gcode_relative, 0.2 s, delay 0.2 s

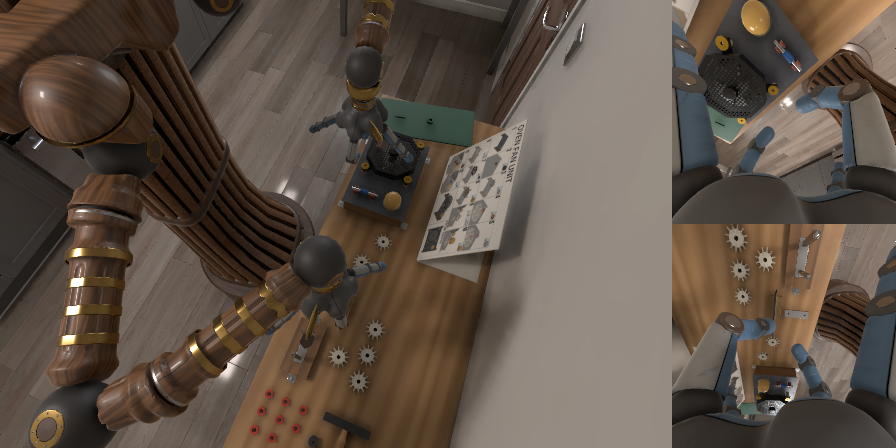R 494 -380 1136, 0 0 -100, -67 75 0, 40, tips 0 -30 179, 144 0 159, 0 30 179, -146 0 157. L 487 67 1116, 2 2 -100, -15 -99 -2, 49, tips 0 35 165, 141 0 162, 0 -34 164, -146 0 157. Base. Camera 563 -538 1938, -10 39 -91, 98 22 -2

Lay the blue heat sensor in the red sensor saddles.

T1 G91 G1 X0.0 Y0.0 Z0.0 A0.0 B0.0 C0.0 S40.2
T2 G91 G1 X-2.5 Y4.4 Z-0.1 A0.0 B0.0 C0.0 S49.7
T2 M100 (index) 0.1 0.0 -0.3
